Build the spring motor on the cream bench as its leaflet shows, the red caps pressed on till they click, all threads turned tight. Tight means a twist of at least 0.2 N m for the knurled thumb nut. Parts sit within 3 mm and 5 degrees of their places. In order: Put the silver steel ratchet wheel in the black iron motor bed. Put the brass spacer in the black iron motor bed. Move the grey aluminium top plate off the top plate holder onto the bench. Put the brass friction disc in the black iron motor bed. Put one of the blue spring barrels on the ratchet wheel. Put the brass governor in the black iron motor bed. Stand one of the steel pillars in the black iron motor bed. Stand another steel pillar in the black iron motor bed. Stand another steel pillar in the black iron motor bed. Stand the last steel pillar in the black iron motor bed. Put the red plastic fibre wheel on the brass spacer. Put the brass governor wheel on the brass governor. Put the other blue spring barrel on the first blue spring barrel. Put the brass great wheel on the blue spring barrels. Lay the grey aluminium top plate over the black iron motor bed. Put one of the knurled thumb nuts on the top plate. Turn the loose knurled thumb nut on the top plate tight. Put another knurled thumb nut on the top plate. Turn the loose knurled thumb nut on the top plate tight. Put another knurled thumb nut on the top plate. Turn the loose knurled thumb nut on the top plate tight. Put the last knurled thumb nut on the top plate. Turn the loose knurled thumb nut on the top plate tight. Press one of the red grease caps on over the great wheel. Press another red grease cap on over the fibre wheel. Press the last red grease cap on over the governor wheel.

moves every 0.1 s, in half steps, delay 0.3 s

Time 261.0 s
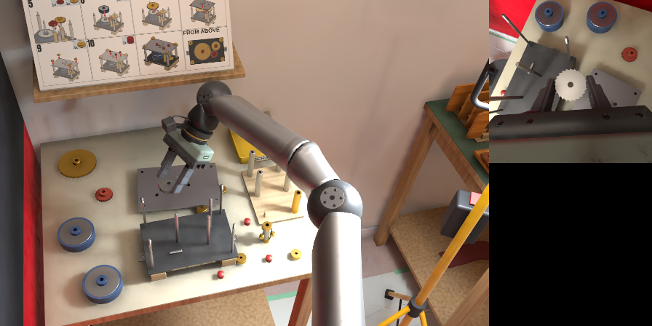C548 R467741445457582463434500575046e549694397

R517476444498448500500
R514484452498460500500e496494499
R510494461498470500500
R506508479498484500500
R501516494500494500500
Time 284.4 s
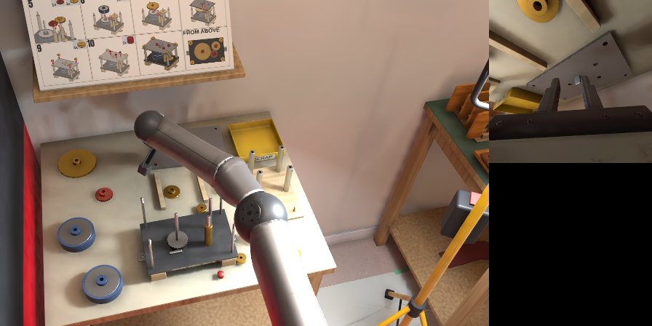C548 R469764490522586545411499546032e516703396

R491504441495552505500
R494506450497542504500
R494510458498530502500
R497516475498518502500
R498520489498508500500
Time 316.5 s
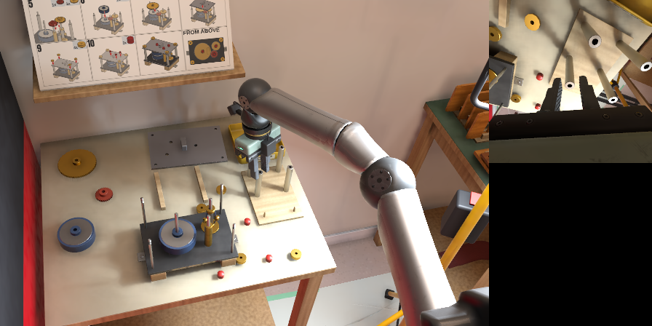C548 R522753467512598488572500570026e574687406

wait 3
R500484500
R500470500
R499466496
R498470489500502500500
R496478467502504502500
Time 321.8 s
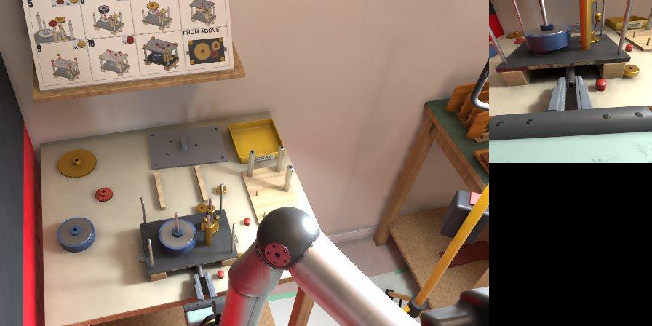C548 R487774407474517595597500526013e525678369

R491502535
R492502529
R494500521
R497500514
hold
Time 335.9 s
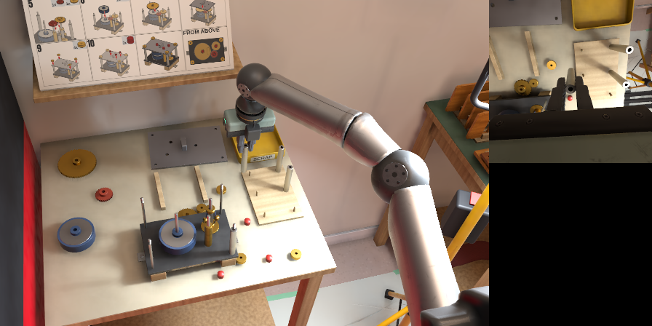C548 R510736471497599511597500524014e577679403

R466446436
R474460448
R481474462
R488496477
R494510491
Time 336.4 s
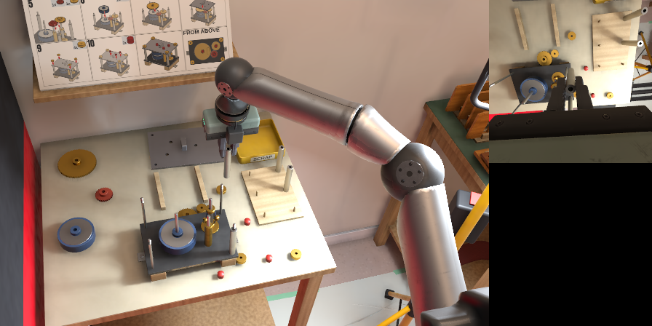C548 R500719452497599511597500525014e575664393

R498510498
hold
hold
hold
R502502500
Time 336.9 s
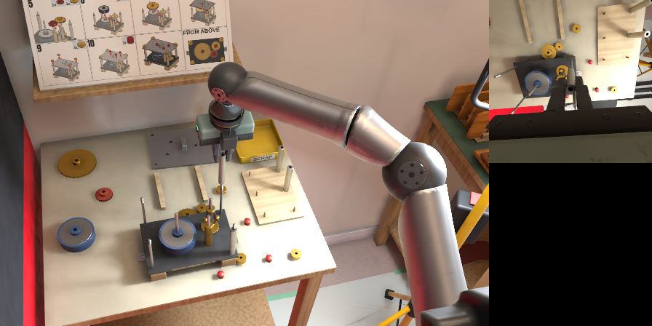C548 R497718446497599510597500524014e575661391

R502506500
R502508500
R500508500e505508507
R500508500
R500510500
R500508500
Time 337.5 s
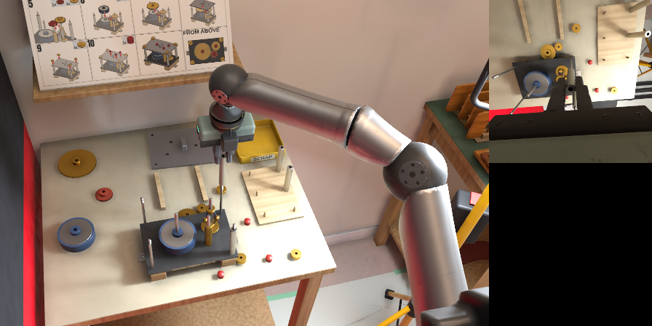C548 R498719446497599510597500525014e575661391

R500508500
R500508500
R500508500
R502508500
R502508500
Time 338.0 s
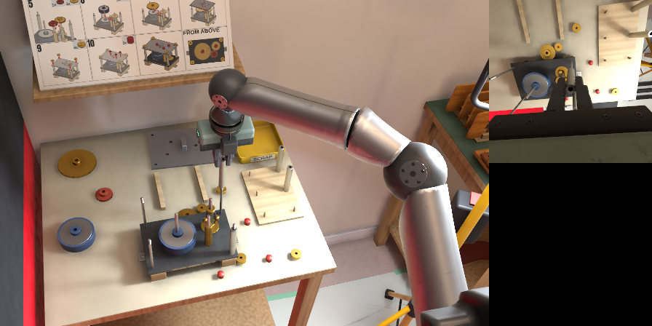C548 R498722446497599510597500525014e576662392

R500508500
R498510500
R500508500
R500502500
hold
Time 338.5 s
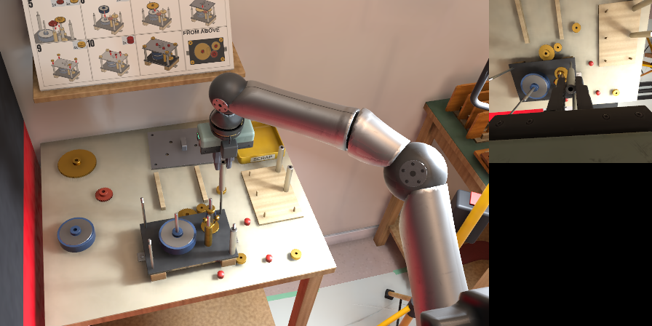C548 R498724446497599510597500524014e576663393

hold
hold
R500514500
R500530500
R500544500
R500550500
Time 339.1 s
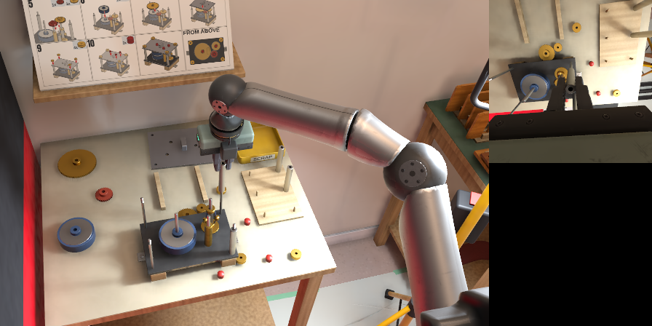C548 R497725446497599510597500525014e576663393

R500554500
R500554500e503520515
R500550500
R500546500
R500532498
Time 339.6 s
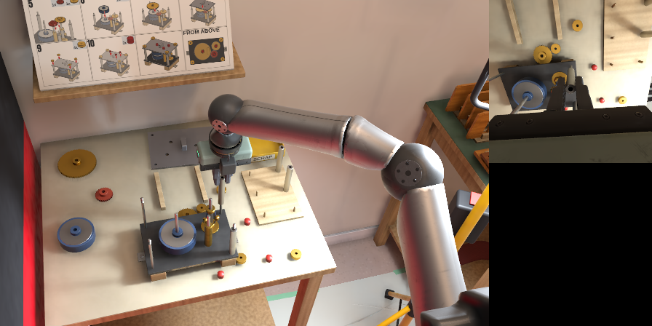C548 R498739446497599510597500524014e576666395

R500522500
hold
R500502500
hold
hold
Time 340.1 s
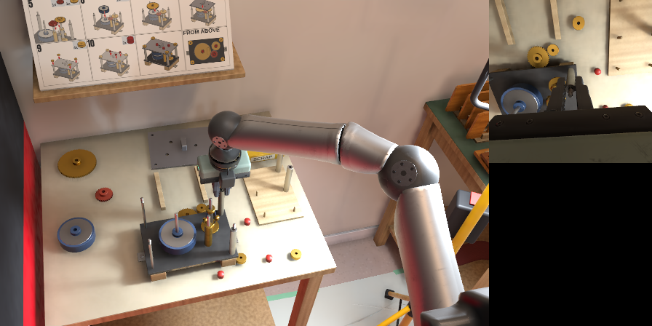C548 R498748446497599510597500525014e577670398

R500500500500500500510
R500500500500500500508
hold
hold
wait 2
R500484500
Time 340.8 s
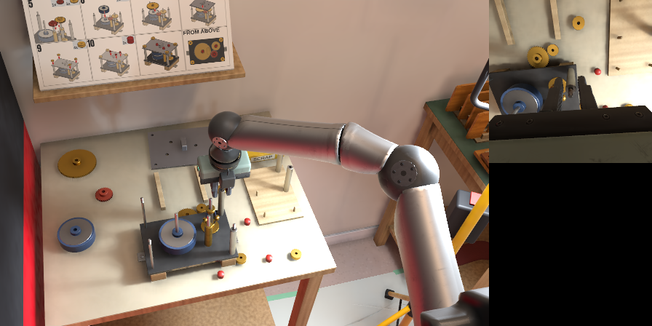C548 R498748446497599510597500525022e577670398

R500464500
R502448500
R507442504498500500505e505486493
R529452516e518490500
R555472533496500499500e532496502
R578488548494500499500e543504508
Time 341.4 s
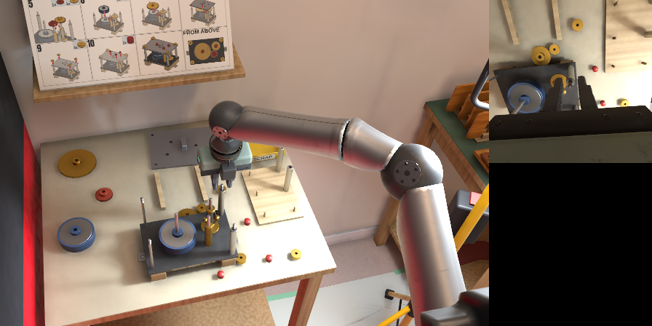C548 R498740446497599510597500525022e577667396

R595500557494500499500e550510514
R601510559492500498500e552516516
R601516559493500496500e546520517
R591520555494500497500e540522516
R581524546494500499500e532524514
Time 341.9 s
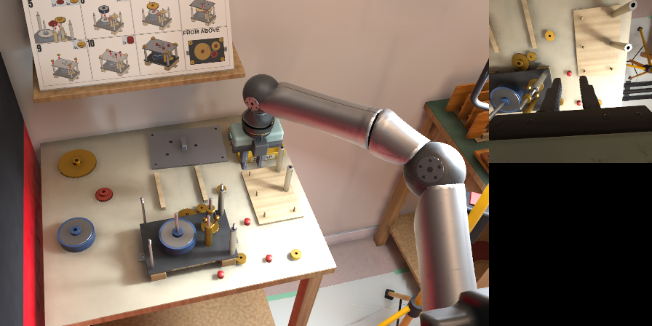C548 R515734456498600506597500525027e587667397

R562530537496500499500e524524513
R544534527e518522512
R522530512
R507524504
R500512500
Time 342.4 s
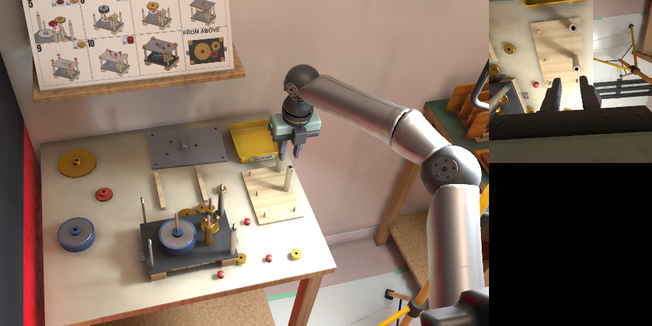C548 R538740470499600500597501525027e597673402

hold
hold
R500500500498500500500
hold
hold
R500514500
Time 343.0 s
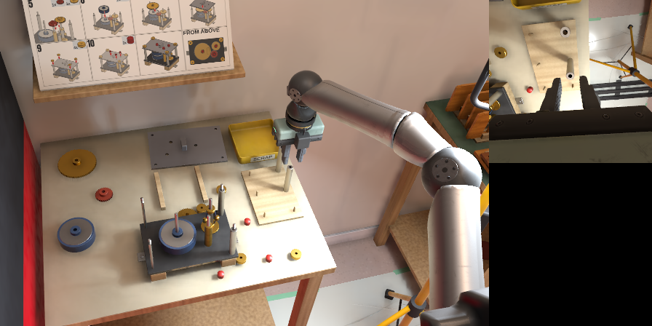C548 R541745472500600500597500525027e599675403

R498528500
R498536500
R500538498
R500532500
R500522500
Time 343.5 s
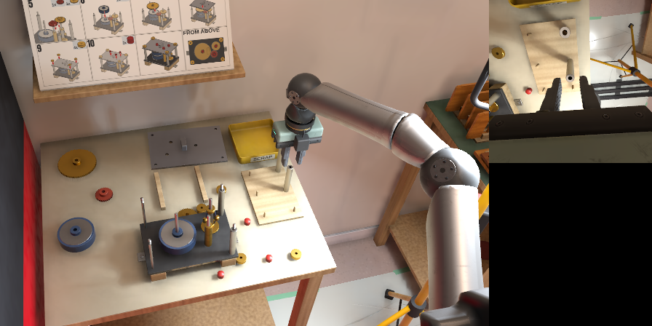C548 R541749472500600499597500525027e598677404

R500510500
R500504500
hold
hold
R500498500502500500473
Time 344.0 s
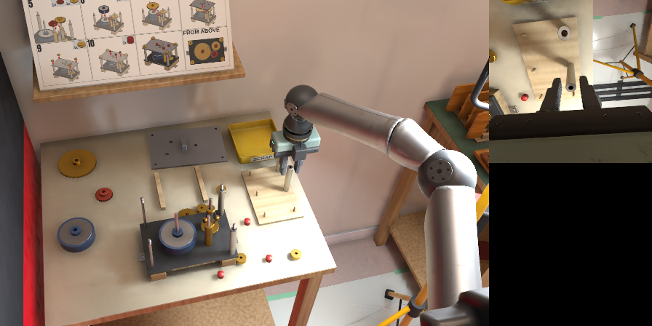C548 R541756472500600500597500525027e598679405

hold
hold
hold
hold
R500500500
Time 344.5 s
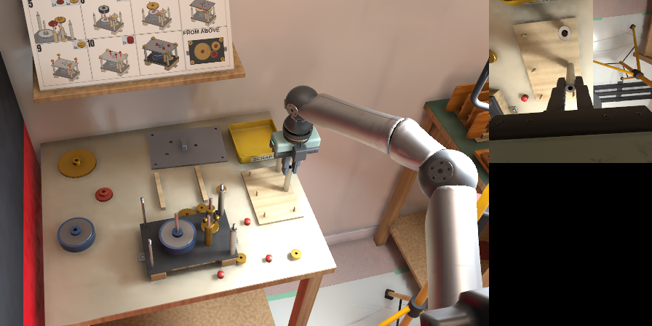C548 R541756472500600500597500525014e599678405

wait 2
R500484500
R500468500
R498464498e501490496
R494466489e501486494
R485466471e500474488
R471460449e500464480
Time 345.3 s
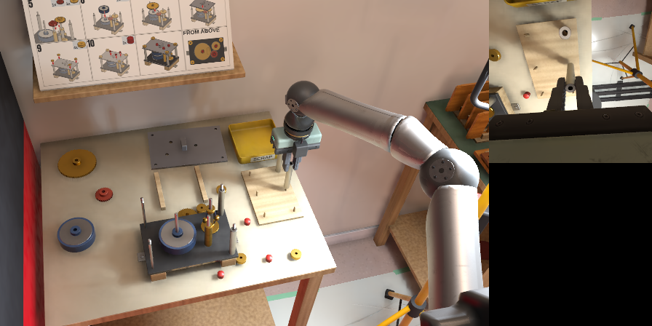C548 R540751472500600501597500525014e598677404

R459452431
R453444417498500500500
R450440411
R449440408
R447440408e487452461
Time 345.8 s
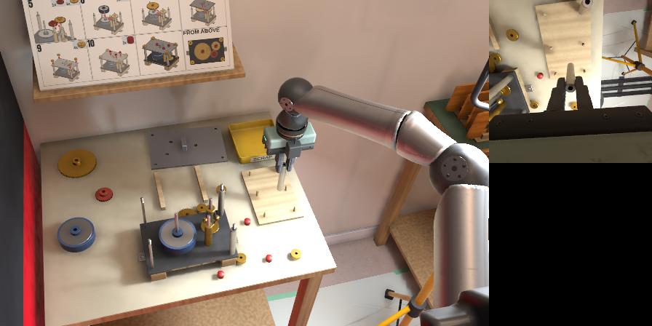C548 R533740459500600501597500525014e599668399

R448442410e487458463
R453446417e485462462
R458452424e484468466
R465464438e485476473
R471474449e488482479
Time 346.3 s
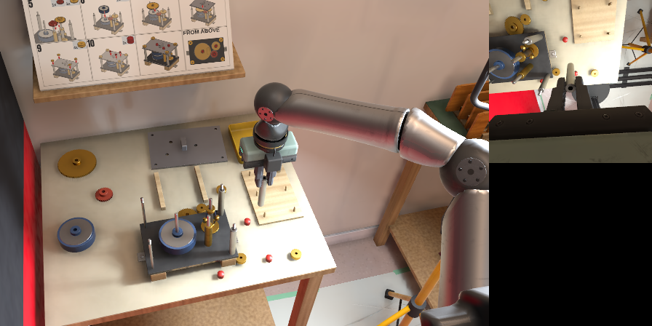C548 R519724434500600500597500525014e596654387

R479486463
R488496479
R496500491
R498500498
hold
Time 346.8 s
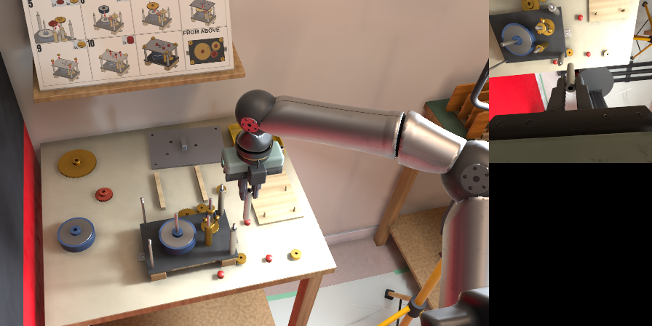C548 R511716419500600500597500525014e592647380

hold
B500502500
B500508500
B500520500
B500535500
B499547500
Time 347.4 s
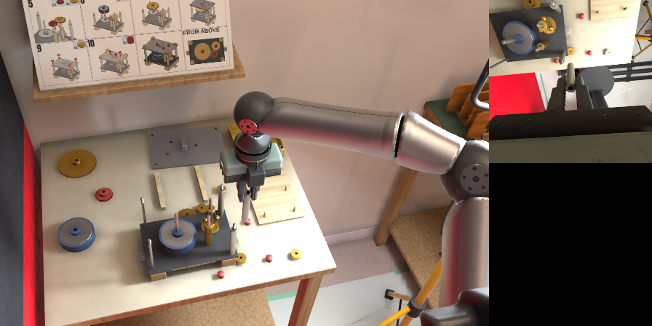C548 R511716419500600500597500525014e591647379

B499555500
B499558500
B499558500
B500553500
B499545500
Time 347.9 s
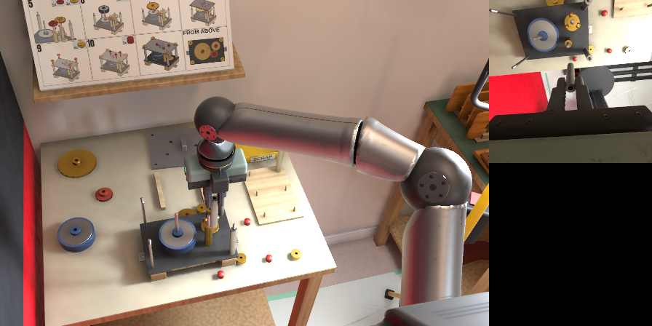C548 R491716413500600500597500525014e572647374

B499535500
B500522500
hold
hold
hold
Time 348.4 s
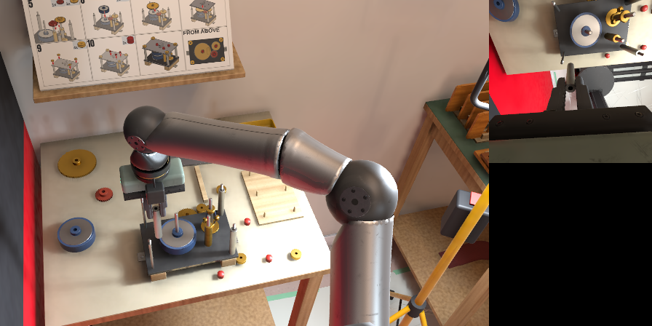C548 R464716406500600500597500525014e545647367

hold
hold
hold
hold
R492498500
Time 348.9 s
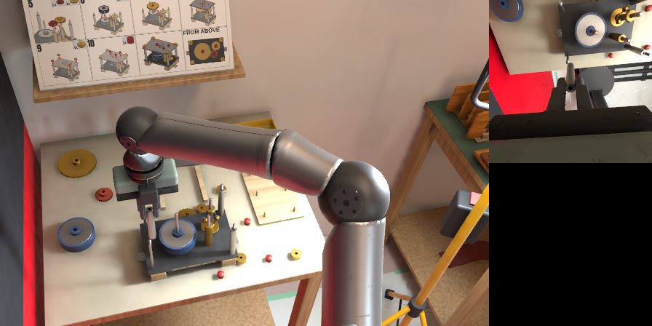C548 R463717406500600500597500525014e544647367

R485500501
R489506502
R498510502
hold
hold
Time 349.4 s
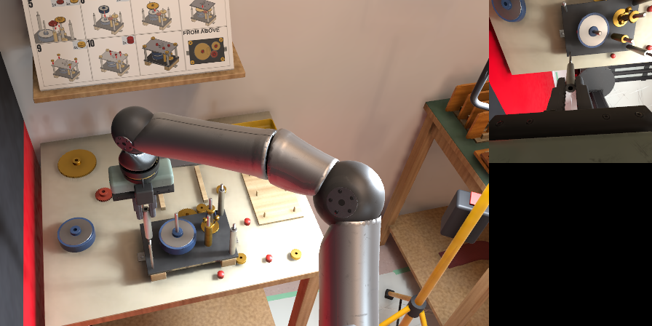C548 R461717406500600500597500525014e542648367

hold
hold
R500500500
R502500500
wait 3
R500502500
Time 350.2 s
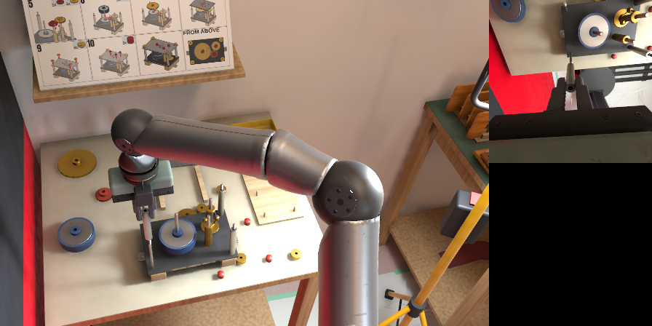C548 R461718406500600500597500525014e542648368

R502504500
R502508500
R500508500
R500508500
R500510500
R500510500
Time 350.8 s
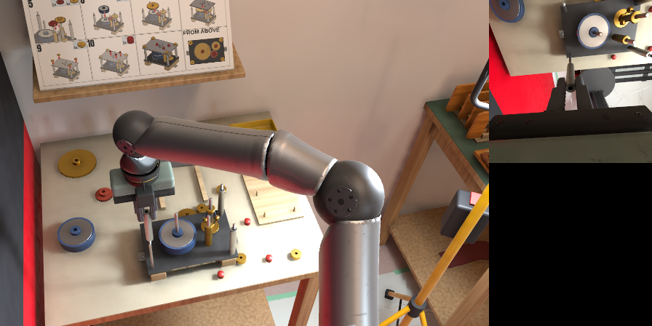C548 R461719406500600500597500525014e542648368

R500508500
R500508500
R500508500
R500508500
R500510500
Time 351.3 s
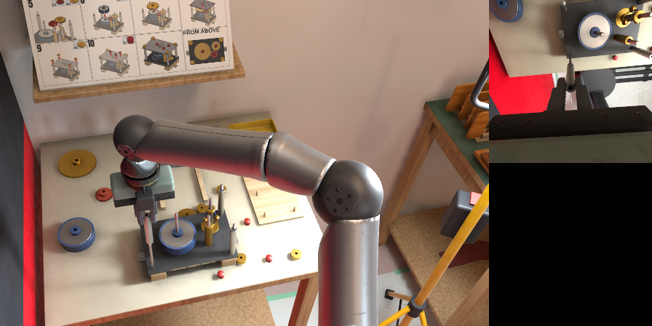C548 R461722406500600500597500525014e542649368

R500510500
R500508500
R500510500
R500500500
hold
hold
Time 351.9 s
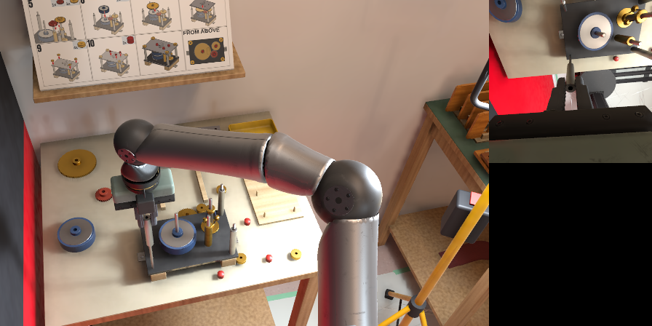C548 R461724406500600500597500525014e542649369

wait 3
R502502502
hold
R500502502
R498502500
R500502498
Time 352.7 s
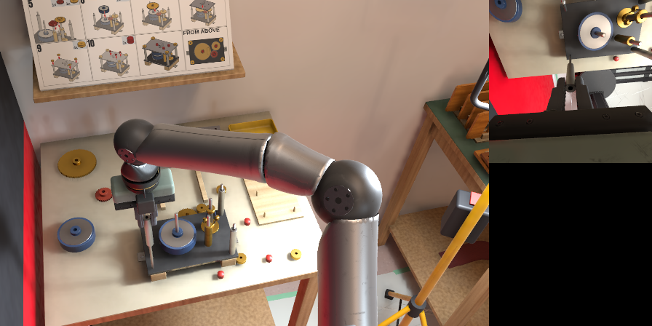C548 R461724406500600500597500525014e542649369

hold
R502502498
hold
R504502501
R504502503
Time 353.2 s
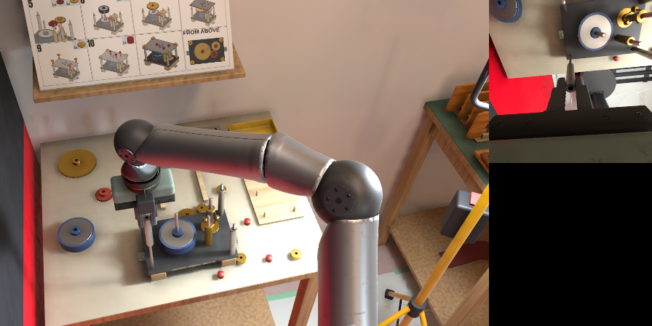C548 R461724406500600500597500525014e542649369

R502502502500500498500
R499502504
R500502502
R500502500
hold
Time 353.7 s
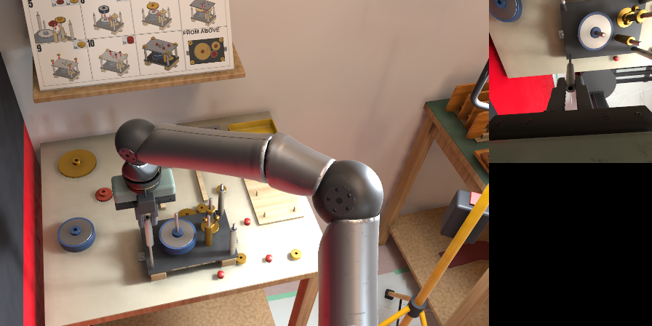C548 R461724406500600500597500525014e542649369

hold
hold
R500504500
R500508500
R500510500
R500500500
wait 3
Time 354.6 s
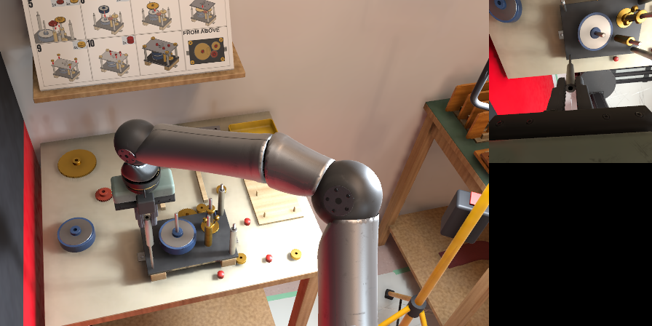C548 R461724406500600500597500525014e542649369

hold
hold
R500502502
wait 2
R498502500
R498502498
R501502496
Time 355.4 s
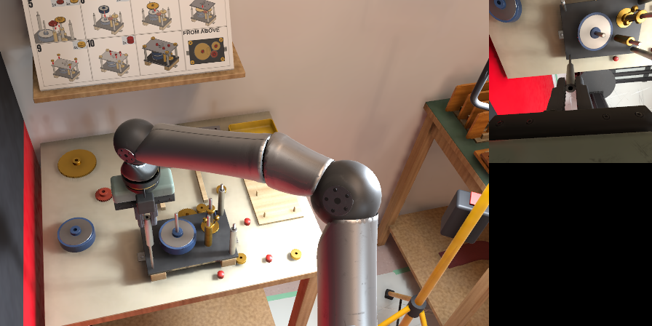C548 R461724406500600500597500525014e541649369

hold
R504504499
R504502501
R503500505
R501498504
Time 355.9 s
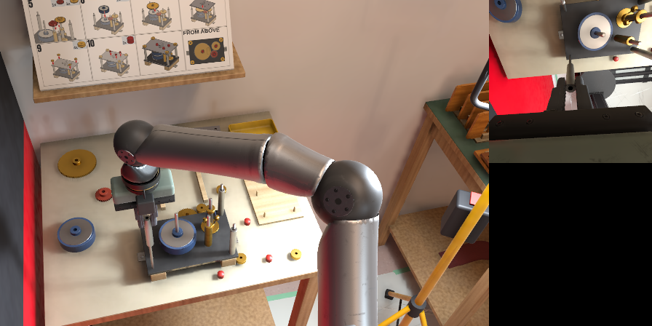C548 R461724406500600501597500525014e542648368

R499500504
R500500502
R500500500
hold
hold
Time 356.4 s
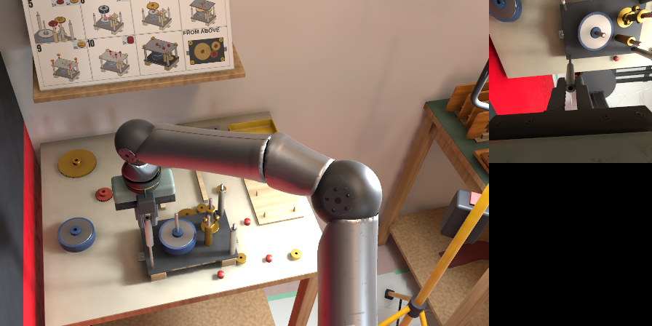C548 R461724406500600499597500525014e542649369

hold
R500504500
hold
R500502500
hold
hold
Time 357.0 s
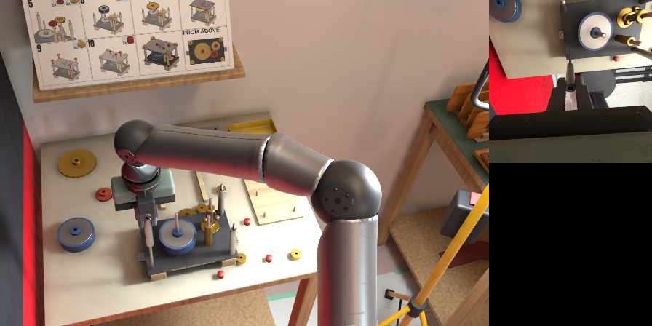C548 R461725406500600500597500525014e541649369

R502514500
R502530500
R500544500
R500552500
R500556500e498518520
R502554500e500520522
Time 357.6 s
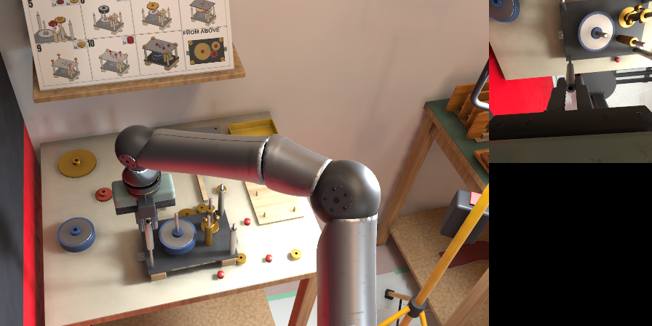C548 R461728406500600500597500525014e541650369

R502550502
R502546500
R502534500
R502522502
R502510502
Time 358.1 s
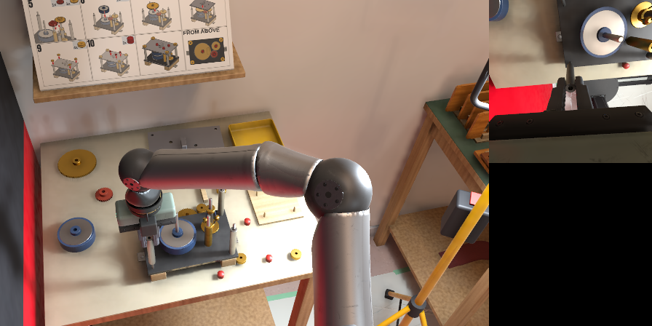C548 R461743406500600500597500525014e540654375

hold
hold
R500500500
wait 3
R500500500500500500510
R500500500500500500508
hold
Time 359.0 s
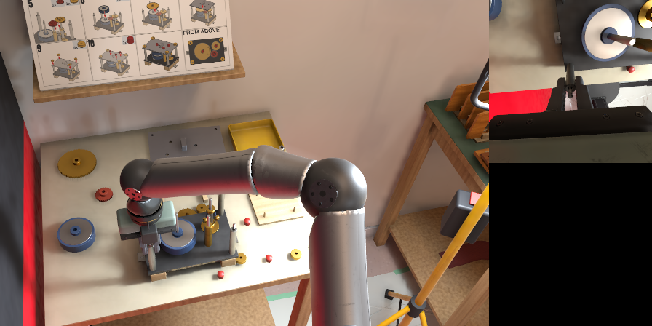C548 R461749406500600500597500525014e539656376

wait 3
R502482500
R502462502
R504448503
R507446507500500500505
R528454532e524492492
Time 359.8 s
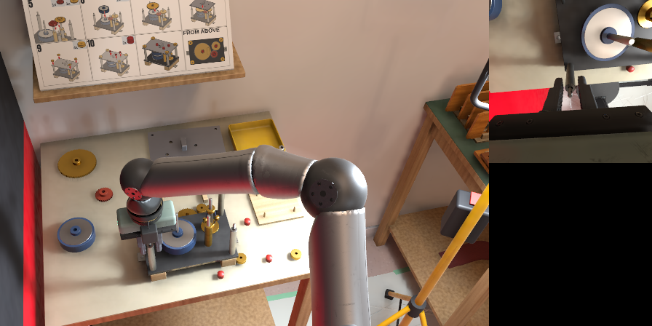C548 R461747406500600500597500525022e539655375

R550470557e536502503
R570484577502500500500e543508508
R579494587504500501500
R584500592504500501500
R583504594
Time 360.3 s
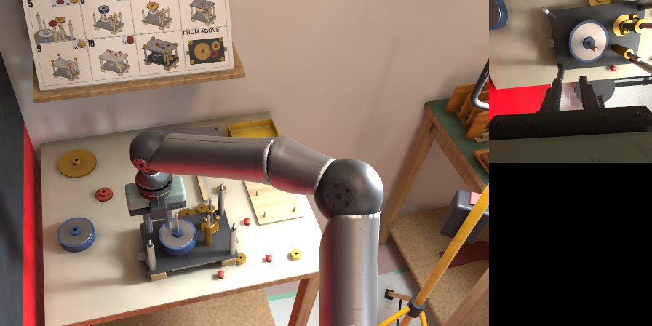C548 R467735413500600500597500525027e545652372

R584506592504500501500e539528522
R584506592e536532523
R582506592504500501500e530534524
R581506593506500501500e526536525
R584506592e521540527
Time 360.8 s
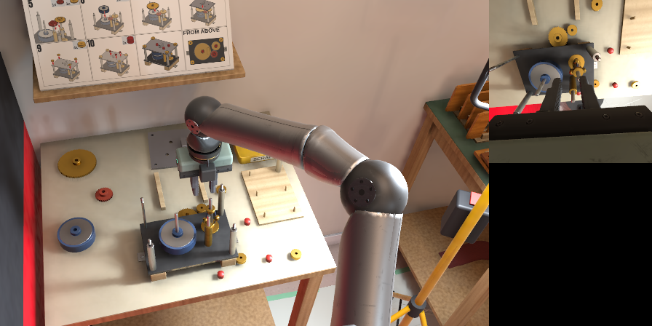C548 R490734439499600503597500525027e556657377

R584506592504500499500e515546529
R581508593506500499500
R580508591
R577512584504500501500
R568518577
